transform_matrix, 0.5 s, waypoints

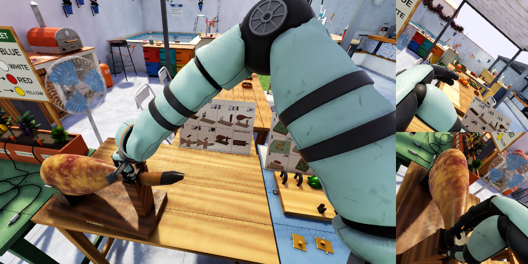R 472 42 282, 0 0 -100, 87 50 0, 22, tips 8 21 104, 18 56 105, 3 55 105. L 571 306 457, -7 -100 -6, -100 7 -6, 81, tips 12 18 99, 18 -97 100, 4 -98 101. Base. Head -21 34. Camera 102 -30 677, 75 -30 -59, -36 -93 2
right matrix: -0.498 0.867 -0.001 0.472 0.867 0.498 0.002 0.042 0.002 0.000 -1.000 0.282; gripper: 0.022; thumb: 0.008 0.021 0.104; index: 0.018 0.056 0.105; middle: 0.003 0.055 0.105
left matrix: -0.062 -0.996 -0.065 0.571 -0.057 0.069 -0.996 0.306 0.996 -0.058 -0.061 0.457; gripper: 0.081; thumb: 0.012 0.018 0.099; index: 0.018 -0.097 0.100; middle: 0.004 -0.098 0.101
base: 0.000 0.000 0.000
head: -0.367 0.592

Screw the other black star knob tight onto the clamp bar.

right matrix: -0.491 0.871 -0.002 0.471 0.871 0.491 0.000 0.043 0.000 -0.002 -1.000 0.283; gripper: 0.030; thumb: 0.008 0.017 0.104; index: 0.016 0.060 0.105; middle: 0.003 0.059 0.105
left matrix: -0.061 -0.996 -0.065 0.570 -0.058 0.069 -0.996 0.307 0.996 -0.057 -0.062 0.457; index: 0.018 -0.098 0.099; middle: 0.003 -0.098 0.101
head: -0.368 0.594
